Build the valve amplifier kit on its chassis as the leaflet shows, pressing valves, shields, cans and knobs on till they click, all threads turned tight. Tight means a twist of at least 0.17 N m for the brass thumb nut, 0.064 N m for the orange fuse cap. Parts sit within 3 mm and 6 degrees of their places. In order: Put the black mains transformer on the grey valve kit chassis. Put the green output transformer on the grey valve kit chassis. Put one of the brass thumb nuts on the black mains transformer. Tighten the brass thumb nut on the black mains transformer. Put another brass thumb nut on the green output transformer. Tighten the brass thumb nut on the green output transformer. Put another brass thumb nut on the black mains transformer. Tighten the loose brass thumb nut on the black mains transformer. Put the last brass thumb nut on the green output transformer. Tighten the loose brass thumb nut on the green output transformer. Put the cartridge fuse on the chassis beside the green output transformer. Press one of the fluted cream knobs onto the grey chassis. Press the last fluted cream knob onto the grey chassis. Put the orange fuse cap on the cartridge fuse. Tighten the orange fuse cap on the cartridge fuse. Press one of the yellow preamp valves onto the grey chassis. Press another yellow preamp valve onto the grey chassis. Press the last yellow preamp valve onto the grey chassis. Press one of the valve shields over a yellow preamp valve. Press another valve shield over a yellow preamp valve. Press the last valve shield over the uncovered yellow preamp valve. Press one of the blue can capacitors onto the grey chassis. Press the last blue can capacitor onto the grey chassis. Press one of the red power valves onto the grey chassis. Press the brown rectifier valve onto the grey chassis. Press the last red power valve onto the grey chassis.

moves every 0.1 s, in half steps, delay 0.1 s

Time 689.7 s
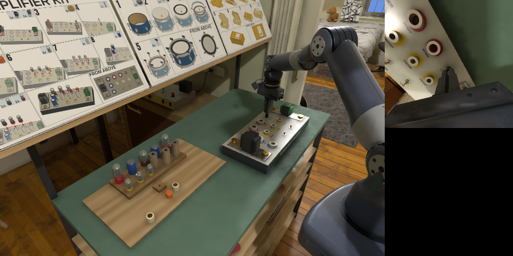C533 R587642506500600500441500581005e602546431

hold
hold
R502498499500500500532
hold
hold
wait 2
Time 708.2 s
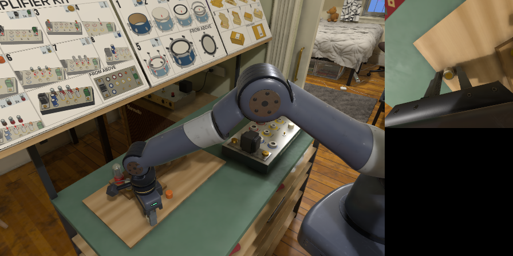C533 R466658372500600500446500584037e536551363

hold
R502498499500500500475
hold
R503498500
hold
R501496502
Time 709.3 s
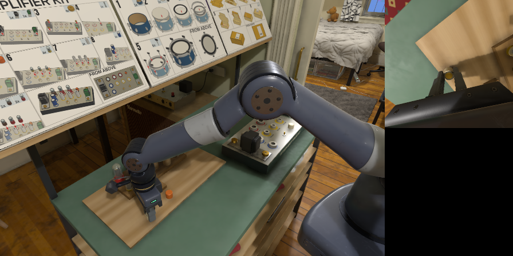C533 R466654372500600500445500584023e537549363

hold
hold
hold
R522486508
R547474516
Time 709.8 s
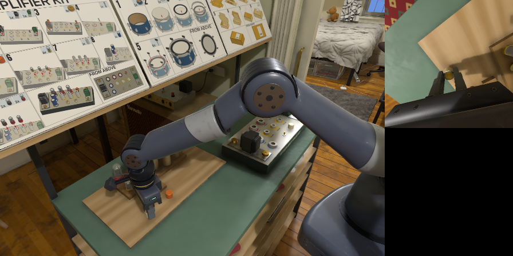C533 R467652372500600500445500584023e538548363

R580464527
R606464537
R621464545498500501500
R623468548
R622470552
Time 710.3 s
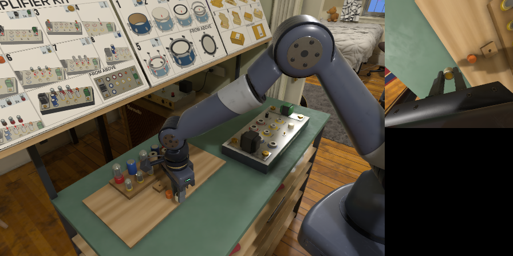C533 R495643382498600499446500584023e556526368

R624470555499498498500
R624472558
R621474561500498500500
R618474566
R619474570
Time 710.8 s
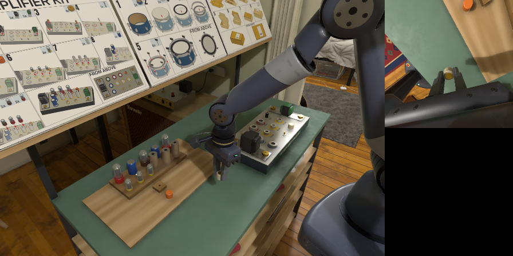C533 R524636397498600499444500583023e573515373

R613478573
R612478578
R608480582500498497500
R606480589
R602484594
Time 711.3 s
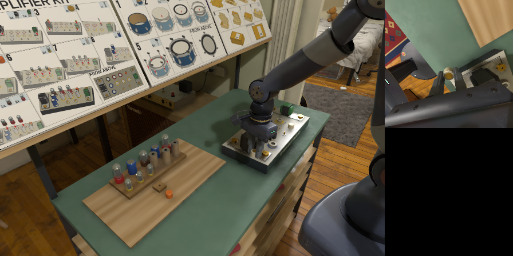C533 R554631417498600498444500583023e592508378

R598486598
R592488601502498499500
R590492605
R588500609
R585510611
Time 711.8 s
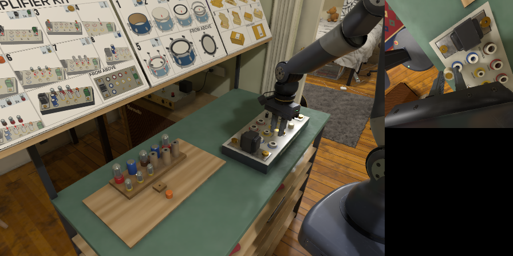C533 R579628443498600499443500582023e602509387

R577526608503498497500
R567542596
R542552566
R521550535
R507534515
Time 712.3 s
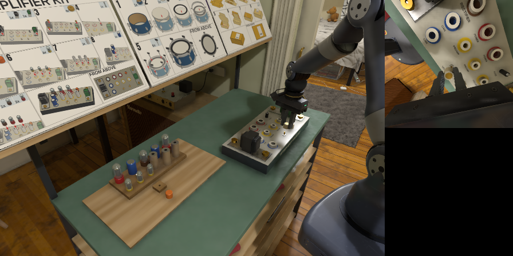C533 R596637466499600500443500582023e607518406

R503516503502500499500
R500504500
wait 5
R500500497
hold
hold
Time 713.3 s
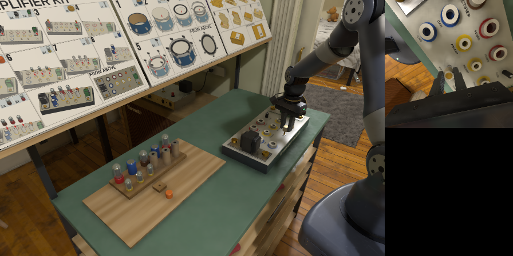C533 R596641467500600500443500582023e607521409

hold
R500500500
R498504501
R498506501
R500508500
R500510500
R502512499
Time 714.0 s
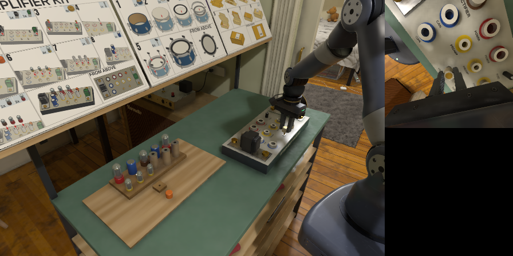C533 R596642467500600500443500582023e606522411

R502512499
R502510499
R500510500
R500510500
R502510499
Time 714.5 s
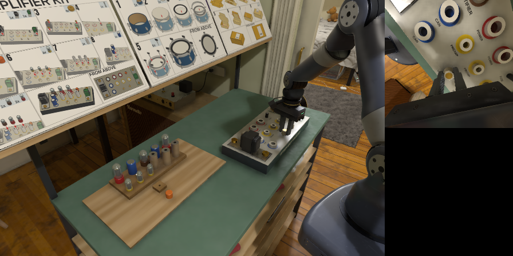C533 R596646467500600500443500582023e606523412

R502512499
R502518499
R502522499
R500498500
hold
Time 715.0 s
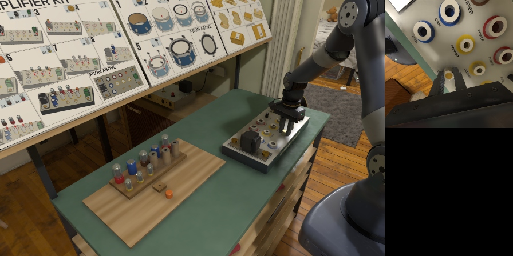C533 R596646467500600501443499582023e606524413

hold
hold
hold
hold
R500496500
R500494500
hold
hold
R502498499
hold
hold
hold
R502498499500500500500
hold
hold
hold
R502498499500500500512
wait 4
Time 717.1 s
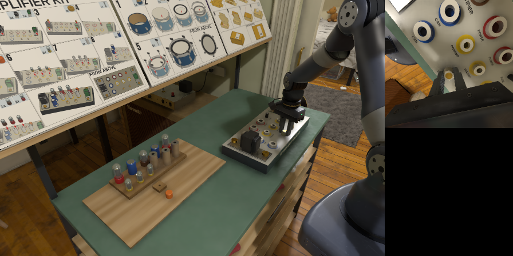C533 R596646467500600501443499582023e606523412

hold
hold
hold
R499496498
R500484500
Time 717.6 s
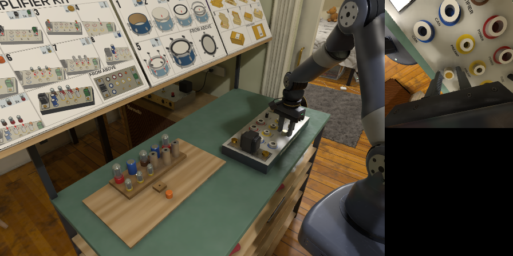C533 R596646467500600501443500582035e606523412

R499470498497500500500
R495454494
R483442488500500500500
R454436473
R424438456500498500500
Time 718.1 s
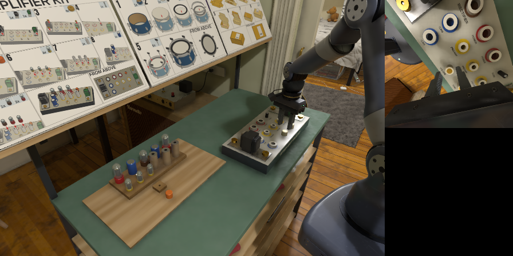C533 R591633465500600500443500582035e605517404

R402450441
R392468433
R388482432498498501500
R386490431
R388494432500498500500
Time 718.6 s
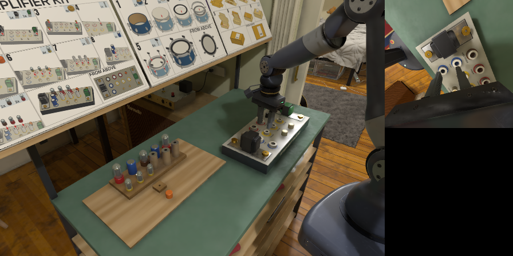C533 R562625448500600500441501581035e595512392

R387498430
R386502429500498503500
R387506430
R390508430498498501500
R389508429
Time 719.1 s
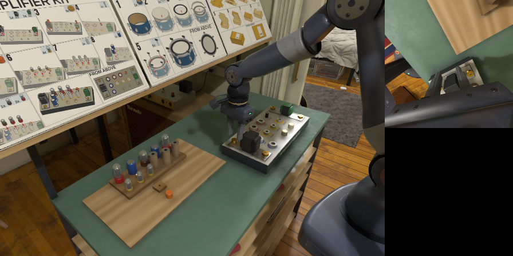C533 R531626429500600500440500580035e581515385

R387510427
R390514428501498502500
R390520428
R390526428498498501500
R396534431498498501500
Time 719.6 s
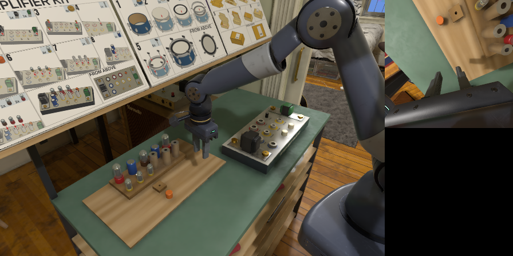C533 R501630409501600500439501579035e563523379

R398546431
R414564441
R433576454500498503500
R461572472
R484556490
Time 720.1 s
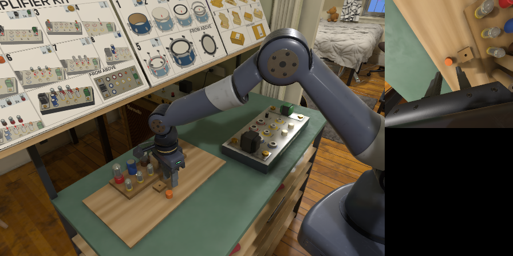C533 R480645395501600500438501578035e548537375

R497530497
hold
R503498500
hold
hold
hold
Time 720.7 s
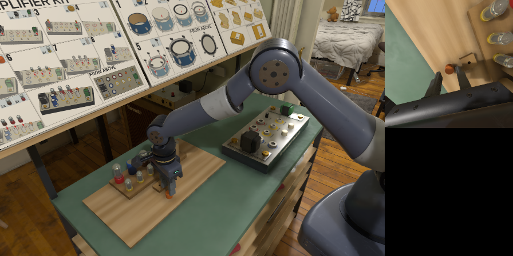C533 R479651394500600499438500578035e544542375

R504498502
hold
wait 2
R502508499
R502518499
R502528499
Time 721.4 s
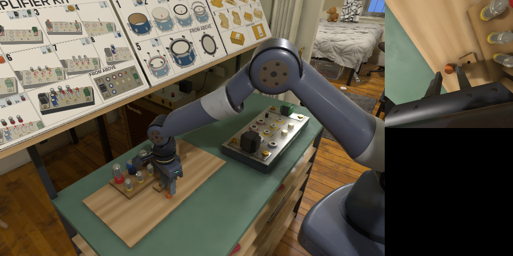C533 R479652395500600499438500578035e544542375

R502530499
R503518500
R503504500
hold
hold
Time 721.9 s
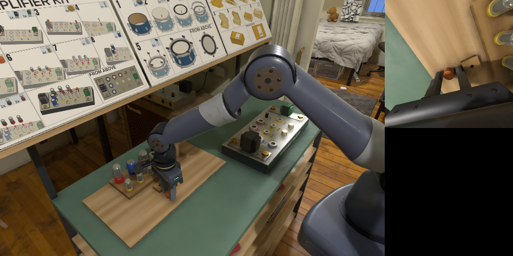C533 R479657394500600499438500578035e542546376

R502498499500500500475
hold
hold
hold
hold
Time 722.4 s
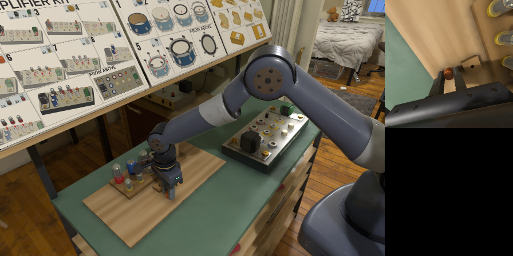C533 R479657394500600499438500578023e542546376

R501490502
R501480502
R503472500
R504472499
R503480500
hold
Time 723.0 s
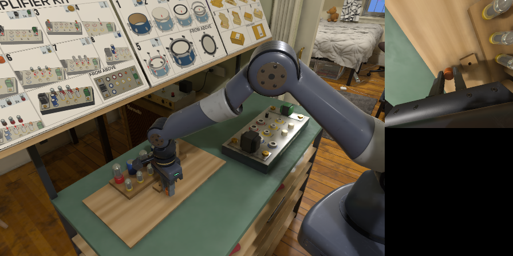C533 R479652394500600499438500578023e544543375

hold
hold
R511480507501492502500
R521458519501480502500
R543446542498456501500
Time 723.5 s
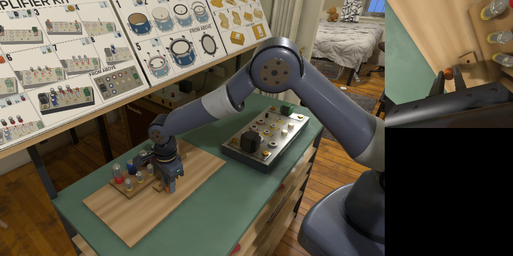C533 R480649396499600500434500575023e545541376

R567450564497432500500
R582458580497418500500
R589464588497408500500
R590472589499406498500
R592476592500404500500
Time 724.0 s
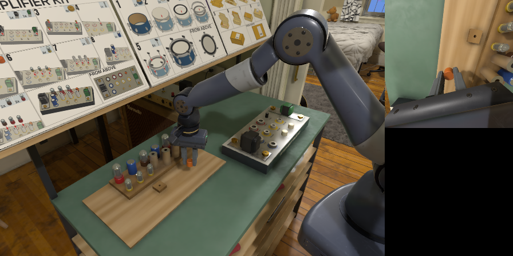C533 R499638415499600498401500515023e558530383

R591480591497404500500
R592480592499402498500
R592482592499404498500
R592484592500404500500
R591484593500404500500
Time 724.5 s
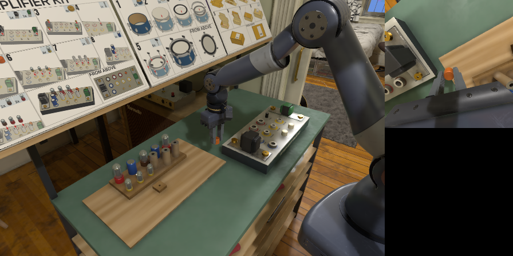C533 R526633443502600498432500426023e574524396

R591484593500402500500
R590484592500402500500
R591486591500402500500
R592486592501402502500
R590486592501404502500
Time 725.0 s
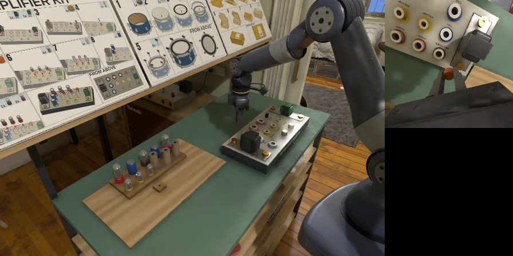C533 R548629465502600500508500400023e584524404

R590488592501402502500
R590492592500402500500
R590496592498402501500
R587502589498404501500
R585512586498408501500
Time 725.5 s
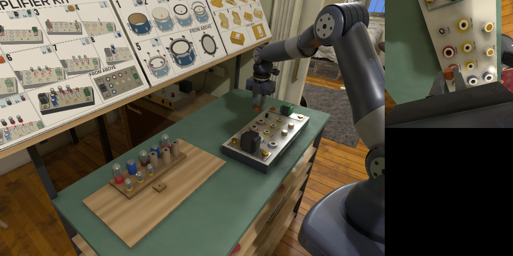C533 R573627491501600501583500445023e595530417

R578522578498416501500
R556534555501440502500
R530538530501466502500
R511528509502484499500
R504512502
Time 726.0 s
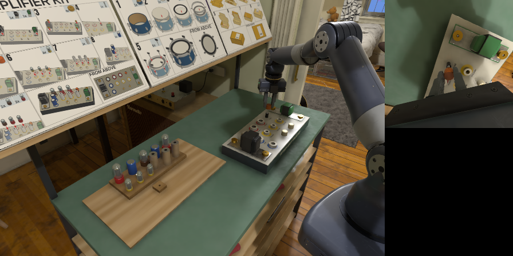C533 R588636506500600500600500498023e603544429

hold
hold
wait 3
R499498496
hold
hold
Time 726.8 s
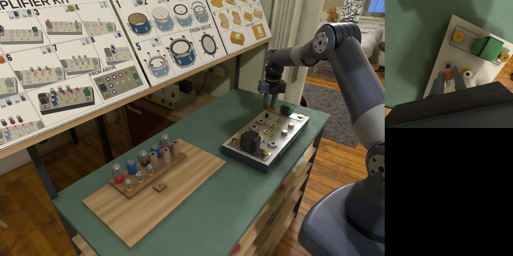C533 R588636506500600500600500498023e602543429

hold
R499502498
R499506498
R499508498
R499508498
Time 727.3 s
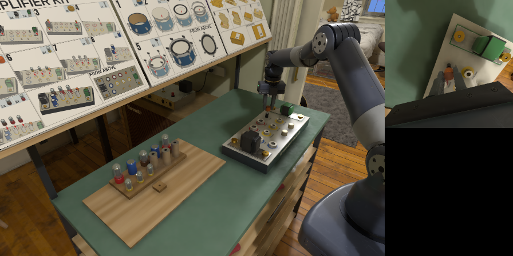C533 R587637506500600500600500498023e602544430

R499510498
R502510499
R502510499
R502510499
R500510497
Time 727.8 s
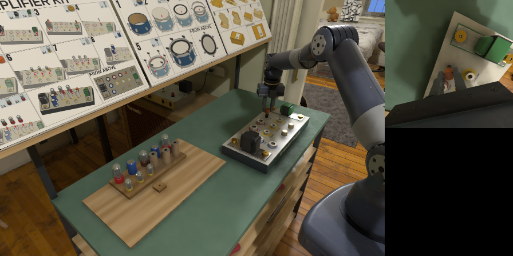C533 R587640506500600500600500498023e602545430

R500510497
R499510498500500500500
R500498497
R499498498
hold
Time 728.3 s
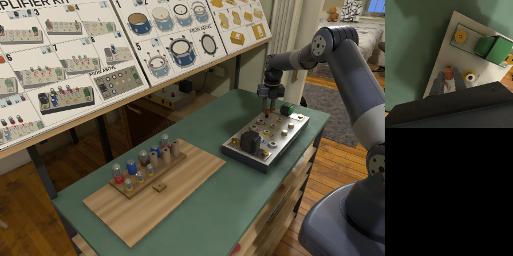C533 R587641506500600500600500498023e602546431

hold
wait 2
R497500497500546500500
R497500497500594500500
R497500497500612500500
R497500497500614500500
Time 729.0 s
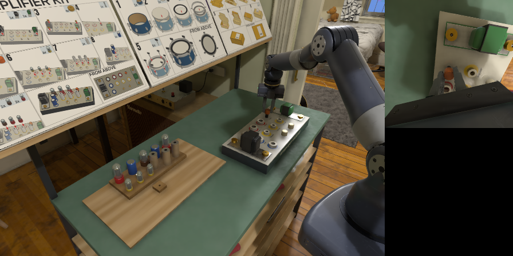C533 R587641506500600500594500466023e602546431

R497500497500612500500
R496500498500612500500
R496500498500614500500
R496500498500614500500
R496500498500614500500
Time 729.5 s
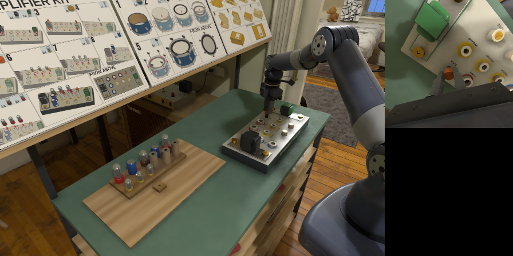C533 R588641506500600501518501402023e602546431

R496500498500614500500
R497500500500614500500
R497500500500612500500
R496500501500614500500
R496500501500614500500
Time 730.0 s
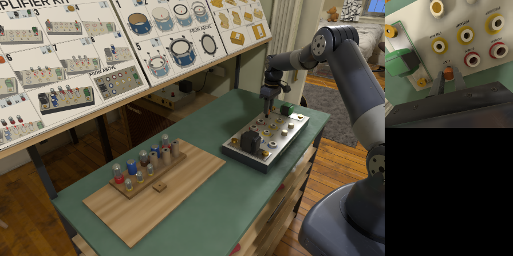C533 R587641505500600500423500436023e602546430

R496500501502616499500
R497500500502614499500
R498500501501614502500
R498500501500614500500
R498500501502616499500
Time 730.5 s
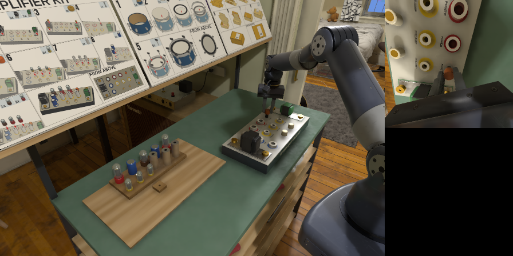C533 R587641505500600500406500534023e602546431

R498500501502614499500
R498500501502614499500
R500500500502614499500
R500500500502614499500
R500500500500614500500
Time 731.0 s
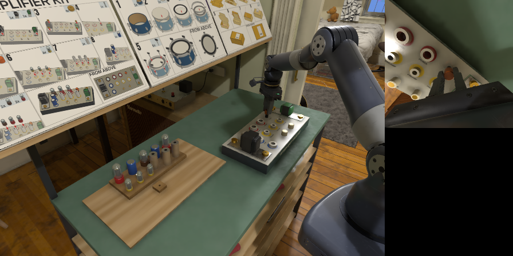C533 R587641506500600500483500599023e602546431

R500500500500614500500
R499500498502612499500
R499500498500612500500
R499500498500606500500
R499500498500566500500
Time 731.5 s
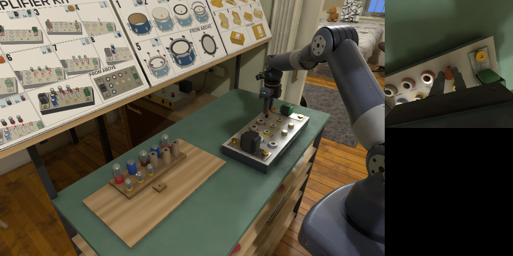C533 R587641506500600501578500563023e602546431

R499500498500524500500
hold
hold
R502498499500500500500
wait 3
R499500498500452500510
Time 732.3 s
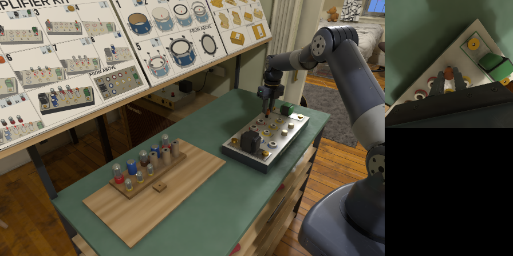C533 R587641506499600500593500537023e602546431

R499500498500404500506
R500500497500388500500
R500498497500388500500
R500498497500388500500
R500498497500386500500
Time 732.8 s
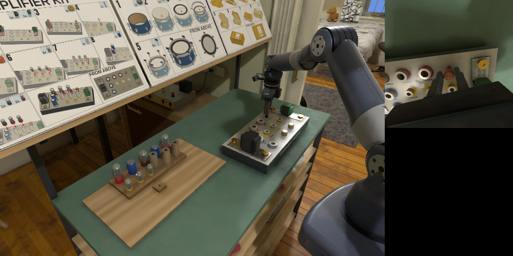C533 R587642506500600500542500591029e602546431

R502498499500386500500
R502498499498386501500
R502498499498386501500
R502498499500388500500
R500498497501388502500
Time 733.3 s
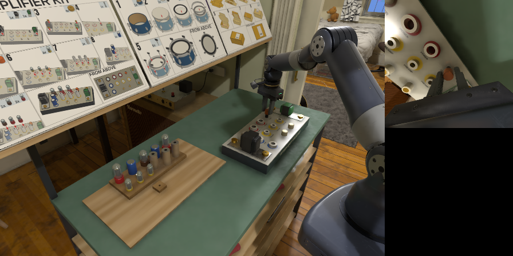C533 R587642506500600500441500581029e602546431

R500498497498388501500
R502498499500388500500
R502500499500388500500
R500498497500388500500
R500498497498386501500
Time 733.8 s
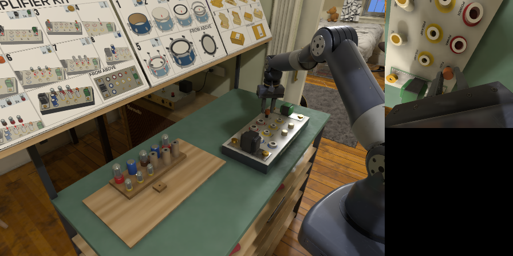C533 R587642506500600501401500489029e602546431

R502498499498386501500
R502498499500386500500
R502498499500388500500
R500498497500388500500
R502498499498388501500
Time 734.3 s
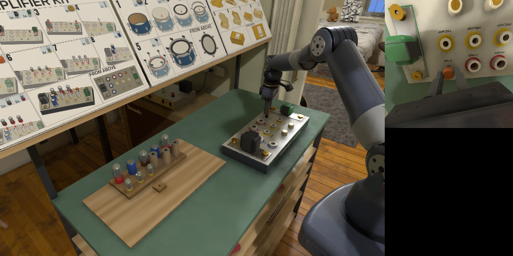C533 R587642506500600500461500408029e602546431

R502498499500388503500
R502498499501388502500
R500498497500388500500
R500498497500386500500
R502500499500386500500
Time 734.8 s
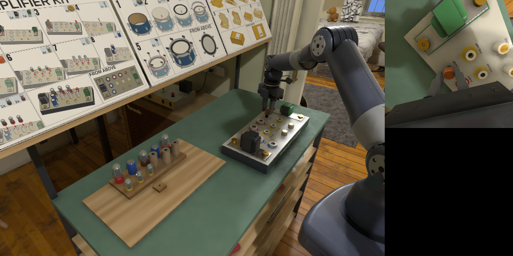C533 R587642506500600500568500427029e602546431

R502498499501386502500
R500498497500394500500
R500498497500434500500
R500498500500476500500
R502498499
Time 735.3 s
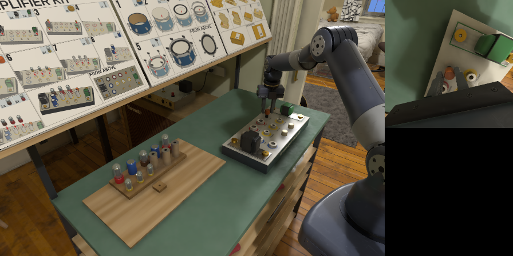C533 R587642506500600500600500500029e602546431

hold
R500498497500508500482
R502498499500546500500
R502498499500588500500
R499498498500610500500
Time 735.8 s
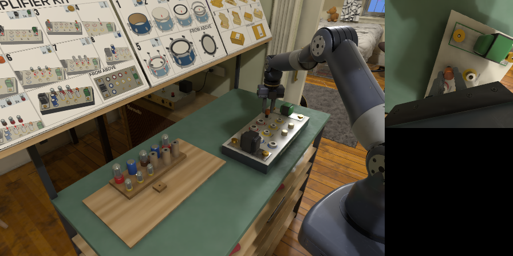C533 R587642506500600500599500487023e602546431

R499498498500614500500
R499498498502614499500
R499498498502614499500
R497498500502612499500
R497498500500614500500
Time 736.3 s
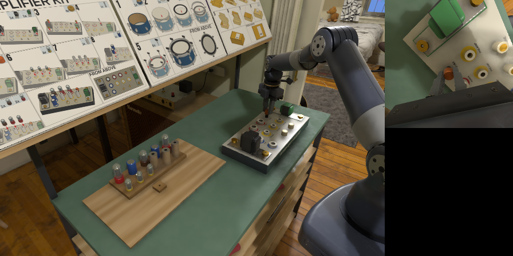C533 R587642506500600500529500404023e602546431

R497498500500614500500
R497498500502612499500
R497498500502614499500
R497498500500614500500
R497498500501614502500
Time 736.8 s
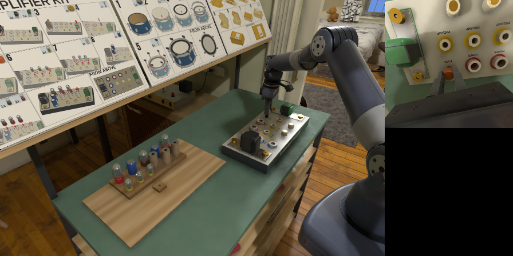C533 R587642505500600500440500420023e602546431

R497498500502612499500
R497498500502614499500
R497498500502612499500
R498498501502612499500
R498498501502616499500
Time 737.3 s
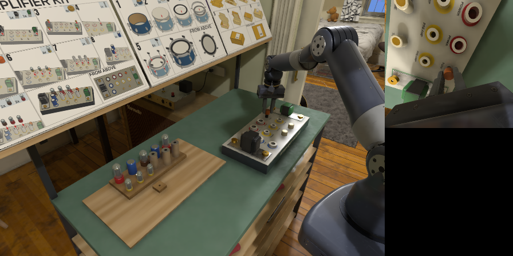C533 R587642505500600500401500513023e602546431

R498498501502616499500
R498498501502614499500
R500498500502612499500
R500498500502614499500
R500498500502614499500
